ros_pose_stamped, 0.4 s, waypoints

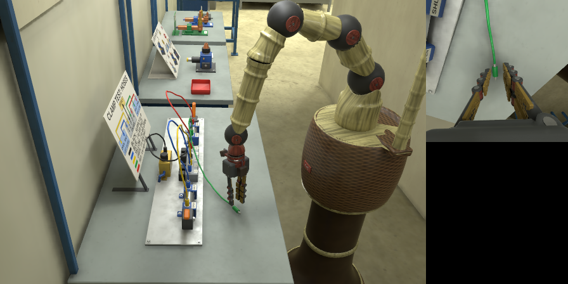R 522 59 902, -3 8 -100, -94 -35 0, 29. Base. Camera 901 1121 1880, -22 -81 -54, -97 24 3
pose: {position: {x: 0.5219, y: 0.0595, z: 0.9018}, orientation: {x: -0.822, y: 0.567, z: 0.037, w: 0.026}}
gripper: {position: 0.0295}
base: {forward: 0.0000, left: 0.0000, turn_left: 0.000}

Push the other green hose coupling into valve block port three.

pose: {position: {x: 0.5258, y: 0.0646, z: 0.8708}, orientation: {x: -0.819, y: 0.572, z: 0.036, w: 0.026}}
base: {forward: -0.0001, left: -0.0002, turn_left: 0.000}
